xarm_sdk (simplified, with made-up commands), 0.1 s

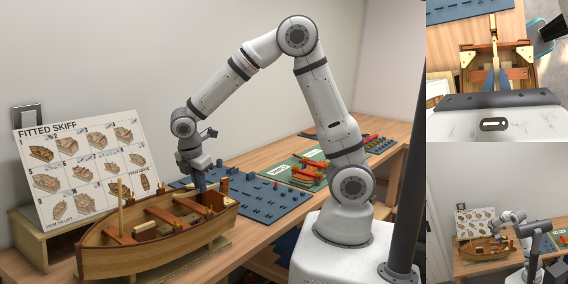R 476 23 185, -13 -29 -95, -91 41 0, 11. Camera 46 1097 698, 33 -89 -30, -93 -36 4
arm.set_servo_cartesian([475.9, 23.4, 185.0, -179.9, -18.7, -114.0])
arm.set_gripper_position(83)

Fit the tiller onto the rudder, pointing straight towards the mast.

arm.set_servo_cartesian([475.2, 21.5, 182.7, -180.0, -18.7, -114.1])
arm.set_gripper_position(2)
